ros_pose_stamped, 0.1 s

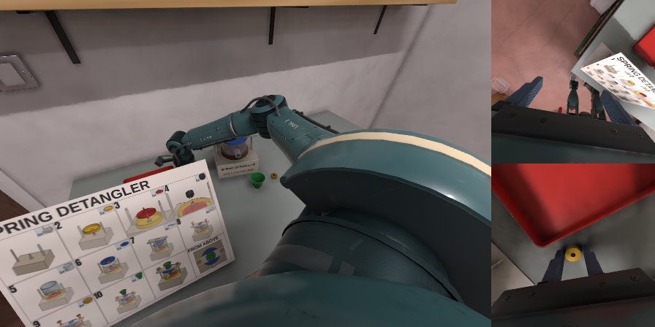R 538 -304 15, 0 0 -100, 79 -61 0, 36. L 463 230 390, 0 0 -100, 0 -100 0, 110. Base. Head -51 41. Camera 82 -65 557, 47 -58 -66, -78 -63 0
right_pose: {position: {x: 0.5382, y: -0.3043, z: 0.0145}, orientation: {x: -0.898, y: -0.440, z: -0.002, w: 0.000}}
right_gripper: {position: 0.0361}
left_pose: {position: {x: 0.4635, y: 0.2299, z: 0.3898}, orientation: {x: 1.000, y: 0.000, z: 0.000, w: 0.000}}
left_gripper: {position: 0.1100}
base: {forward: 0.0000, left: 0.0000, turn_left: 0.000}
head: {pan: -0.893, tilt: 0.723}

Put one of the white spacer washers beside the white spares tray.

right_pose: {position: {x: 0.5383, y: -0.3042, z: 0.0210}, orientation: {x: -0.897, y: -0.441, z: -0.002, w: 0.001}}
left_pose: {position: {x: 0.4636, y: 0.2299, z: 0.3898}, orientation: {x: 1.000, y: 0.000, z: 0.000, w: 0.000}}
base: {forward: -0.0002, left: -0.0001, turn_left: 0.000}
head: {pan: -0.890, tilt: 0.722}
